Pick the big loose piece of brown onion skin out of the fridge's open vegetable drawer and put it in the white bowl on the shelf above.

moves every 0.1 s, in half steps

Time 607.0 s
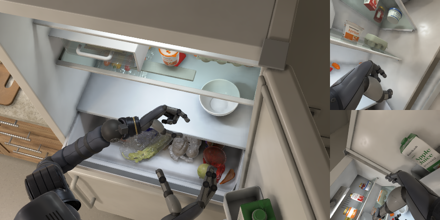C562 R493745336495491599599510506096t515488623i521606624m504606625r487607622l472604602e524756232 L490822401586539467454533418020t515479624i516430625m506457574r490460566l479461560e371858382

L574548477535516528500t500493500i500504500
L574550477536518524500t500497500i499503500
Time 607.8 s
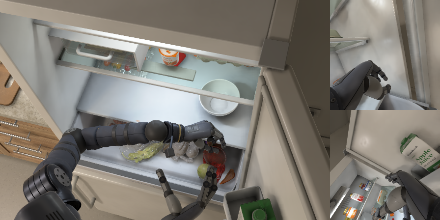C562 R493745336495491599599511506096t515488623i521606624m504606625r487607622l472604602e524756232 L518846392558577474420550466006t516469624i516438625m506457574r490460566l479461559e393846403

L534544485536532505500t499506501
L525542487536530503500
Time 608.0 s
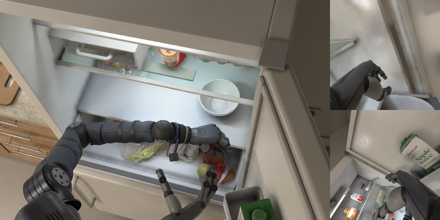C562 R493745336495491599599511506096t515488623i521606624m504606625r487607622l472604602e524756232 L521851391554582479416551484012t515472624i515434625m506457575r490460566l478461560e397842407

L519542490535530501500
L513544495536530502500
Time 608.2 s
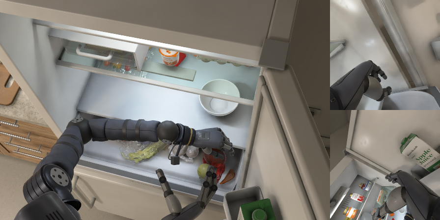C562 R493745336495491599599511506096t515488623i521606624m504606625r487607622l472604602e524756232 L523855390552584483415552496012t515473624i515434625m506457575r490460566l478461560e399839410

L509544496536528502500
L505544497536528502500
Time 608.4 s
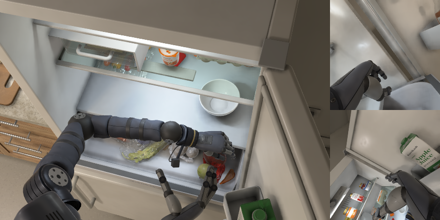C562 R493745336495491599599511506096t515488623i521606624m504606625r487607622l472604602e524756232 L524861390549587491415550517012t515473624i515434625m506457575r490460566l478461560e401836412

L503546496538528502500
L499546496538528504500
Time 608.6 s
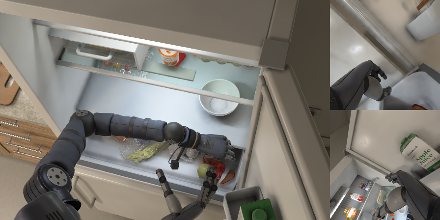C562 R493745336495491599599511506096t515488623i521606624m504606625r487607622l472604602e524756232 L524866390548588499417545533012t515473624i515434625m506457575r490460566l478461560e403833413

L497548495538528506500
L495548495538530506500
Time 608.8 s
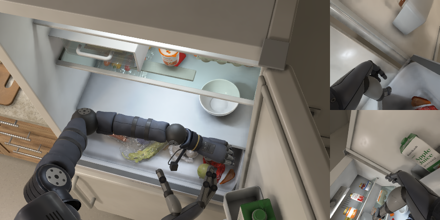C562 R493745336495491599599511506096t515488623i521606624m504606625r487607622l472604602e524756232 L524872390546589507421538548012t515473624i515434625m506457575r490460566l478461560e405831414

L495550497536532505500
L492550498534530505500
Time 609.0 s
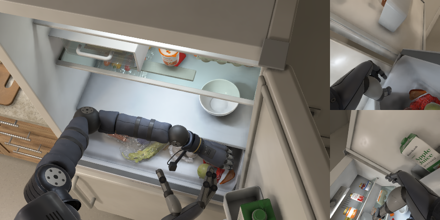C562 R493745336495491599599511506096t515488623i521606624m504606625r487607622l472604602e524756232 L523877390546588513427529562012t515473624i515434625m506457575r490460566l478461560e407830415

L492546498531528507500
L492542500527526508500
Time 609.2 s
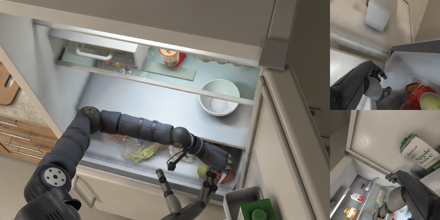C562 R493745336495491599599511506096t515488623i521606624m504606625r487607622l472604602e524756232 L522882390545587518433519572012t515473624i515434625m506457575r490460566l478461560e409829415

L491536502523524507500
L492532500519522506500
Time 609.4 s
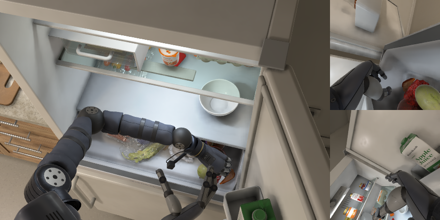C562 R493745336495491599599511506096t515488623i521606624m504606625r487607622l472604602e524756232 L521886390544587522439511579012t515473624i515434625m506457575r490460566l478461560e411829414

L494528501517518506500
L496520501511512504500
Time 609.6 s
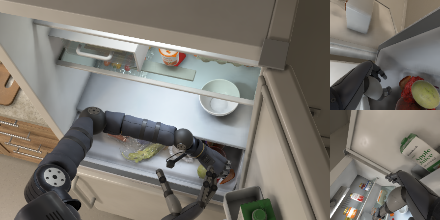C562 R493745336495491599599511506096t515488623i521606624m504606625r487607622l472604602e524756232 L521889391544586524444505583012t515473624i515434625m506457575r490460566l478461560e412829414

hold
L498502500
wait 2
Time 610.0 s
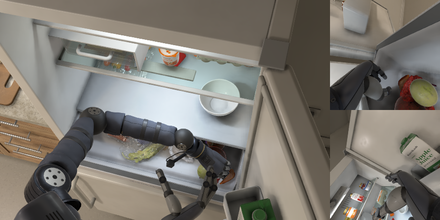C562 R493745336495491599599510506096t515488623i521606624m504606625r487607622l472604602e524756232 L520890391544586524445505584012t515473624i515434625m506457575r490460566l478461560e413829414

L504518499
L513548499
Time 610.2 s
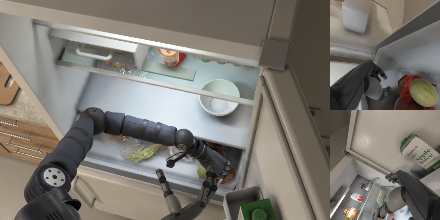C562 R493745336495491599599510506096t515488623i521606624m504606625r487607622l472604602e524756232 L521891391544587524445505583012t515473624i515434625m506457575r490460566l478461560e413830413

L517564497
L519562498
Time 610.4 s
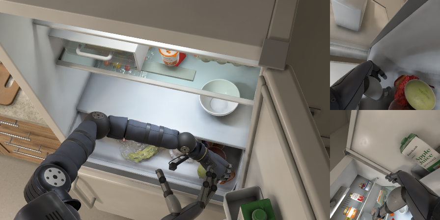C562 R493745336495491599599510506096t515488623i521606624m504606625r487607622l472604602e524756232 L522897390544587524445505583012t515473624i515434625m506457575r490460566l478461560e416833410

L515554497
L513544497
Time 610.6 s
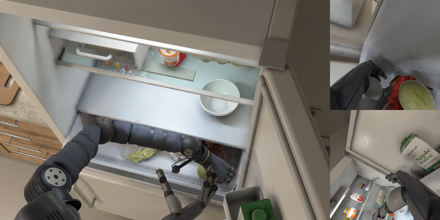C562 R493745336495491599599511506096t515488623i521606624m504606625r487607622l472604602e524756232 L524904390544587524445505583012t515473624i515434625m506457575r490460566l478461560e418837407

L511536496
L509530498
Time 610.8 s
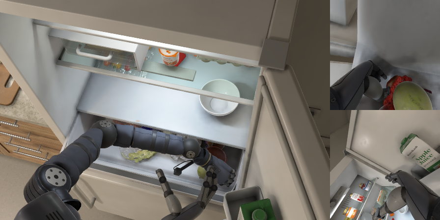C562 R493745336495491599599511506096t515488623i521606624m504606625r487607622l472604602e524756232 L526909390544587524445505583012t515473624i515434625m506457575r490460566l478461560e420839405

L506524499
L505522497
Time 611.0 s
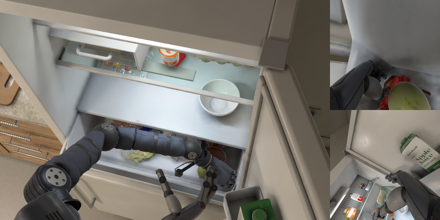C562 R493745336495491599599511506096t515488623i521606624m504606625r487607622l472604602e524756232 L526912390544587524445505583012t515473624i515434625m506457575r490460566l478461560e421840403

L505518497
L504514499
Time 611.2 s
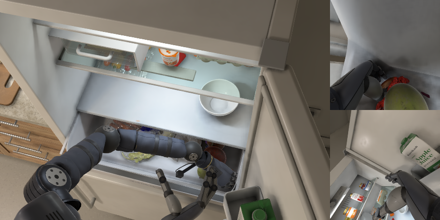C562 R493745336495491599599510506096t515488623i521606624m504606625r487607622l472604602e524756232 L527914389544586524445505583012t514473624i515435625m506457575r490460566l478461560e422841402

L504512501
L504512501t502500501
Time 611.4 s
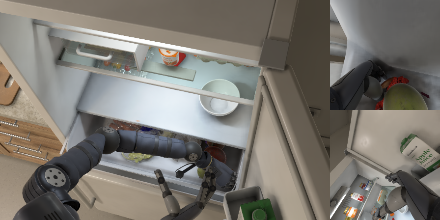C562 R492745335495490599599510506096t515488623i521606624m504606625r487607622l472604602e524756232 L527914389544586524445505583011t513472624i515435625m506457575r490460566l478461560e422842401

Lt503501501i499497501
Lt504501501
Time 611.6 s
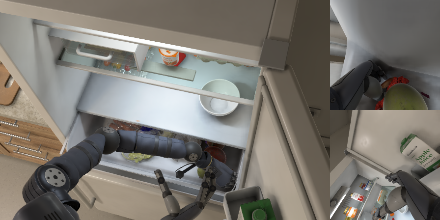C562 R492745335495490599599510506096t515488623i521606624m504606625r487607622l472604602e524756232 L527914389545586524445505583011t512472624i515436625m506457575r490460566l478461560e422842401

hold
Lt505499500
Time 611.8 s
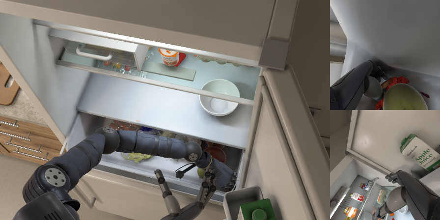C562 R492745335495490599599510506096t515488623i521606624m504606625r487607622l472604602e524756232 L527914389545586524445505583010t512472624i515436625m506457574r490460566l478461560e422842401

L500508502t503495500i500502501
L494502501
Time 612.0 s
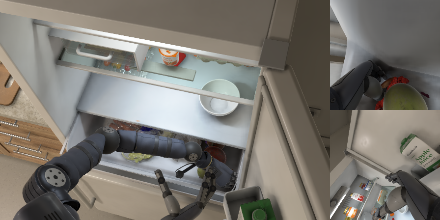C562 R492745335495491599599510506096t515488623i521606624m504606625r487607622l472604602e524757232 L527914389545586524445505584009t512471624i515436625m506457574r490460566l478461560e422842402

L492500498t503495500i500504500
Lt503495500i501506500
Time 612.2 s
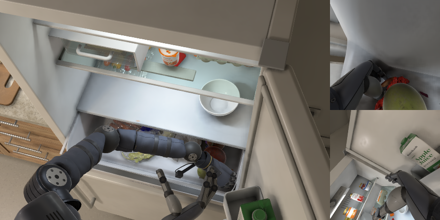C562 R493745336495491599599511506096t515488623i521606624m504606625r487607622l472604602e524757232 L526914389544586524445505584006t513468624i515438626m506457574r490460566l478461560e421842402

Lt502496500i500506500
L498500500t502496500i501505500
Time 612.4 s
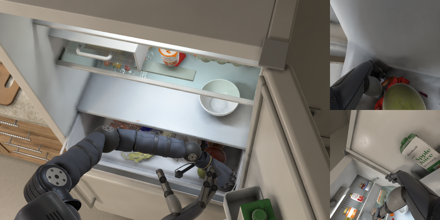C562 R493745336495491599599510506096t515488623i521606624m504606625r487607622l472604602e524757232 L526914389544586524445505583001t514465624i516441626m506457574r490460566l478461560e421841402

Lt502496500i501506500
Lt501496500i501506499
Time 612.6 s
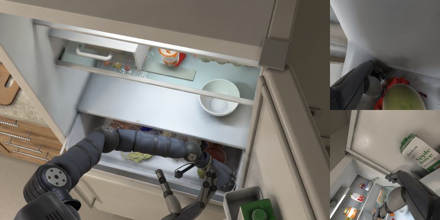C562 R493745336495491599599510506096t515488623i521606624m504606625r487607622l472604602e524756232 L526914389544586524445505583000t514463624i516444626m506457574r490460566l478461560e421841402

Lt501496500i501507499
R500500500 Lt501501500
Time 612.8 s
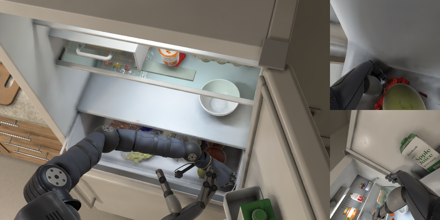C562 R493745336495491599599510506096t515488623i521606624m504606625r487607622l472604602e524756232 L526914389544587524445505583000t515462624i516446626m506457574r490460566l478461560e421841403

Lt501496499i501506498m500500499r500500499l500500499
Lt501492498i501510497m500500497r500500497l501500497
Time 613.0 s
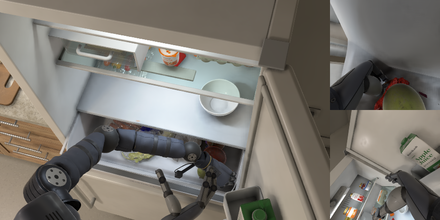C562 R493745336495491599599510506096t515488623i521606624m504606625r487607622l472604602e524756232 L526914389544587524445505583000t514462624i517449626m506457574r490460566l478461560e421841402

hold
L498494502m500500497r500500497l501500497
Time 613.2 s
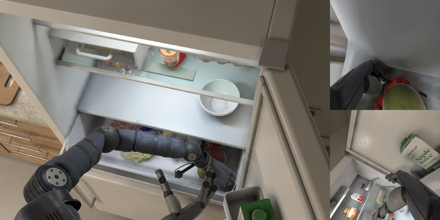C562 R493745336495491599599510506096t515488623i521606624m504606625r487607622l472604602e524756232 L526914389544587524445505583000t514461624i517449625m506457572r490460564l479461558e421841403

L493480503m500500497r500500497l500500497
L491464504i501507498m500500497r500500497
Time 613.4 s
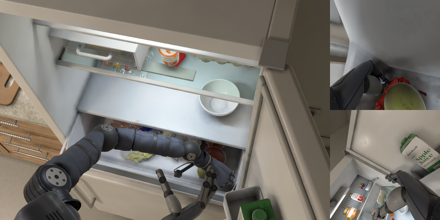C562 R493745336495491599599511506096t515488623i521606624m504606625r487607622l472604602e524756232 L525912389544587524445505583000t514461625i517449625m506457570r490460562l479461556e420840404

L487450503t501495498i501505498m500500497r500499498l500499498e483470531
L485446503m500499498e481466531
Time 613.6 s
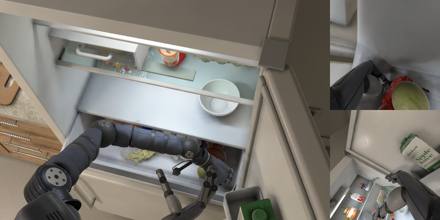C562 R493745336495491599599511506096t515488623i521606624m504606625r487607622l472604602e524757231 L524906390544587524445505583000t514462625i517450625m506457568r490460560l479460555e418837407

L485448505
L489464502
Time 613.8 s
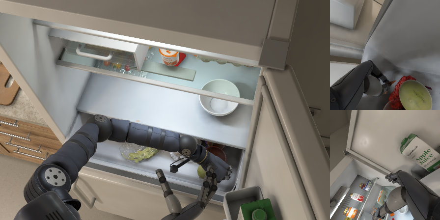C562 R493745336495491599599510506096t515488623i521606624m504606625r487607622l472604602e524756232 L522901390544586524445505583000t514463625i517451625m506456567r491459560l479460554e416834410

L496484501
hold
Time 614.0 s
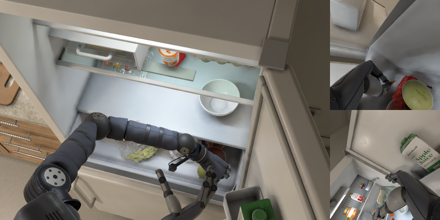C562 R493745336495491599599510506096t515488623i521606624m504606625r487607622l472604602e524756232 L522899390544587524445505583000t514464625i517451625m506456567r491459560l479460554e415833411

hold
L500496500
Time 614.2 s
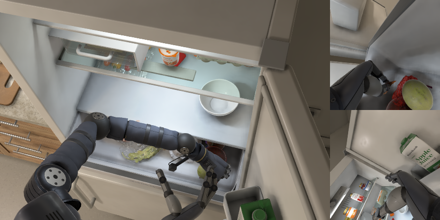C562 R493745336495491599599511506096t515488623i521606624m504606625r487607622l472604602e524756232 L522899390544587524445505583000t514464625i517451625m506456567r491459560l479460554e415833411

L496464499501496494500
L492430500502490490500
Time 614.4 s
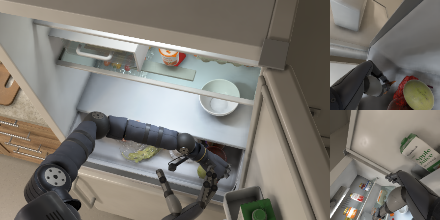C562 R493745336495491599599511506096t515488623i521606624m504606625r487607622l472604602e524756232 L521895390545586525444505583000t514464625i517451625m506456567r491459560l479460554e413832412

L491408506501484488500
L493400513499478487500
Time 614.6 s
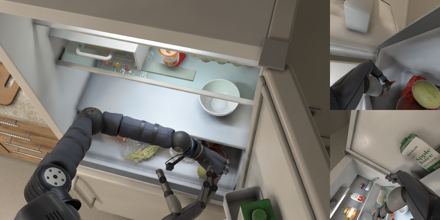C562 R493745336495491599599510506096t515488623i521606624m504606625r487607622l472604602e524756232 L520885391547583528440507579000t514464625i517451625m506456567r491459560l479460554e409829415

L495398523495472487500
L497402534493466486500
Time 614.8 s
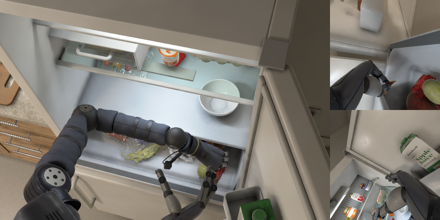C562 R493745336495491599599510506096t515488623i521606624m504606625r487607622l472604602e524756232 L520874394548581532432512573000t514464625i517451625m506456567r491459560l479460554e405827416

L500408547491462484500
L503416556490460481500
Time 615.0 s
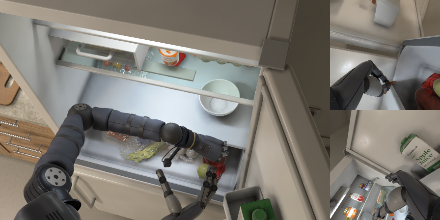C562 R493745336495491599599510506096t515488623i521606624m504606625r487607622l472604602e524756232 L520866397549580535426517565000t514464625i517451625m506456567r491459560l479460554e402827417

L503426564488462479500
L504436568487462477500t502491498i501504499
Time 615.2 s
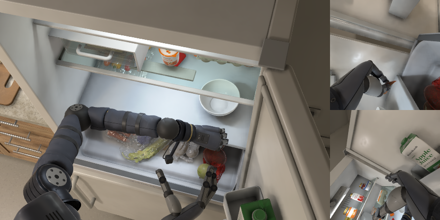C562 R493745336495491599599510506096t515488623i521606624m504606625r487607622l472604602e524756232 L520855406549578540417527549000t514464625i517451625m506456567r491459560l479460554e400828416

L505448575487462475500i501505499r499499500
L506458577488464471500t502490497i501505498m500500499r499499499l500500499
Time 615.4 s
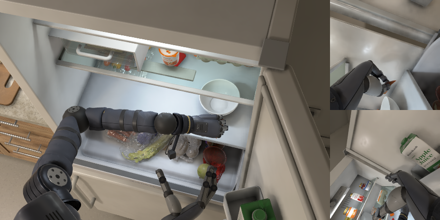C562 R493745336495491599599510506096t515488623i521606624m504606625r487607622l472604602e524756232 L521849414550575543414538535000t514462624i517450625m506456567r490459560l479460554e398830415

L507472583488466469500t502492498i501508497m500500498l500499499
L506488587490468469500r500499498l500499499
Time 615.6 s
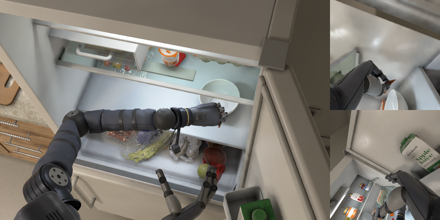C562 R493745336495491599599511506096t515488623i521606624m504606625r487607622l472604602e524756232 L522845424553571546416549521000t514461624i517449625m506456566r490459559l478459553e397834413

L507508591489472473500
L508530590490474481500i501508497m500500499l500500499
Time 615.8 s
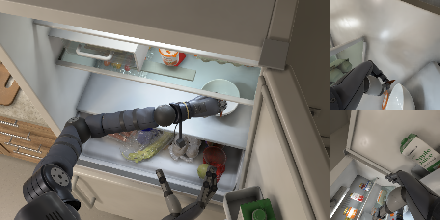C562 R493745336495491599599510506096t515488623i521606624m504606625r487607622l472604602e524756232 L522845434555568549420559510000t514461624i517450625m506456565r490458558l478459553e398840409

L509546575490482498500
L509556553489490512500
